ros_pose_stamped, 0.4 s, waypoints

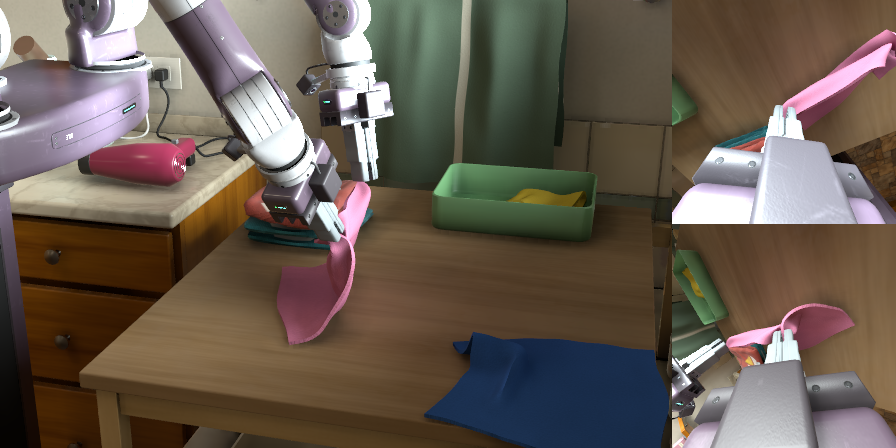R 514 -107 951, 20 56 -81, -15 -80 -59, 3. L 510 83 969, 17 -13 -98, -59 -81 0, 5. Base. Camera 850 -1221 1383, -26 90 -34, 96 28 -1
right_pose: {position: {x: 0.5136, y: -0.1066, z: 0.9514}, orientation: {x: -0.945, y: 0.101, z: -0.074, w: 0.302}}
right_gripper: {position: 0.0032}
left_pose: {position: {x: 0.5099, y: 0.0833, z: 0.9691}, orientation: {x: 0.946, y: -0.308, z: 0.100, w: 0.035}}
left_gripper: {position: 0.0055}
base: {forward: 0.0000, left: 0.0000, turn_left: 0.000}

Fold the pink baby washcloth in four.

right_pose: {position: {x: 0.5480, y: -0.1028, z: 0.9334}, orientation: {x: -0.942, y: 0.069, z: -0.092, w: 0.314}}
right_gripper: {position: 0.0002}
left_pose: {position: {x: 0.5442, y: 0.0870, z: 0.9511}, orientation: {x: 0.945, y: -0.309, z: 0.105, w: 0.033}}
left_gripper: {position: 0.0038}
base: {forward: 0.0003, left: 0.0004, turn_left: 0.001}
